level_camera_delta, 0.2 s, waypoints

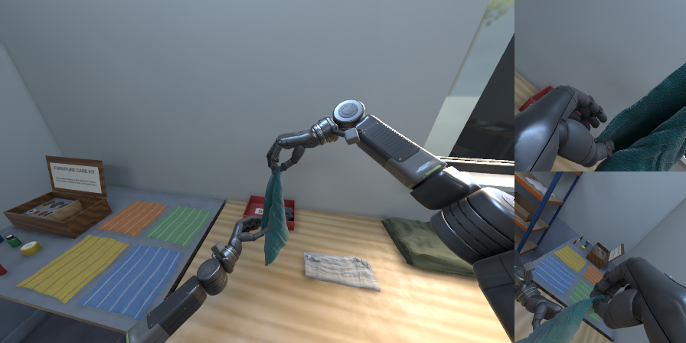R 58 218 443, -37 93 3, -92 -38 7, 0, tips 14 45 122, 23 56 125, 4 56 125, -12 50 122, -28 52 109. L 19 449 464, 93 0 36, 35 17 -92, 27, tips 15 -26 125, 21 -68 126, 4 -68 125, -13 -68 122, -28 -71 109. Base. Head 9 26. Camera 1471, 0 45 89, 100 0 0

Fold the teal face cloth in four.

R500500500t505526486i497481491m500491495r500500500l500500500 L501500499500500500492t501492498i500504499m500502499r500506500l500507500 B500500500
